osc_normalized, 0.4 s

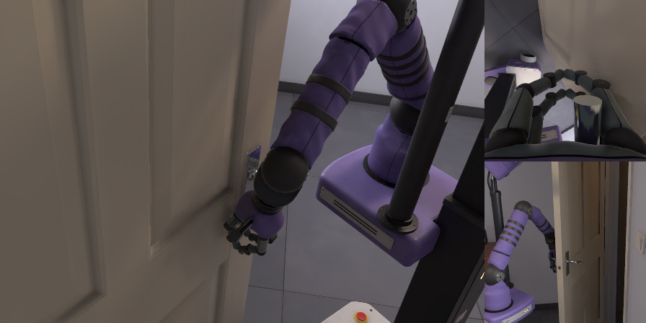R 70 479 912, 34 -6 -94, 91 29 31, 0, tips 18 -8 146, 18 5 146, -18 7 146, -18 -6 146. Camera -464 1006 1640, 60 -55 -58, -63 -77 9

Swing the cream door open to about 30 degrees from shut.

[-0.023, 0.092, 0.120, 0.205, 0.050, 0.002, 1.00, 0.000, 0.000, 0.000, 0.000, 0.000, 0.000, 0.000, 0.000, 0.000, 0.000, 0.000, 0.000]
